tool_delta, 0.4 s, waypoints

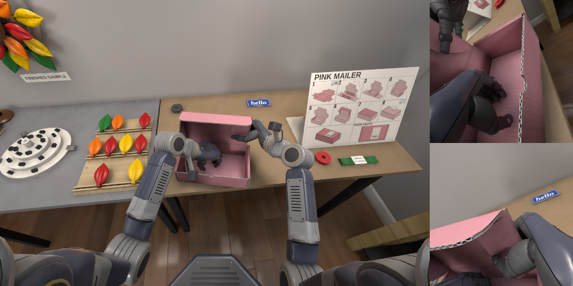R 74 500 437, -85 47 25, 28 -1 96, 6, tips 15 28 122, 21 49 123, 3 49 124, -12 52 120, -27 56 108. L -20 614 366, -2 100 8, -91 1 -41, 31, tips 15 -23 125, 21 -70 126, 4 -70 125, -13 -70 122, -28 -72 109. Base. Head 0 52. Camera 1432, 0 79 62, 100 0 0

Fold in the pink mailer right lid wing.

R499501500500500500494t502524492i498484495m503485493r500499500l500500500 L504502519500501501485t502494500i500498500m500500500l500500500 B500500500
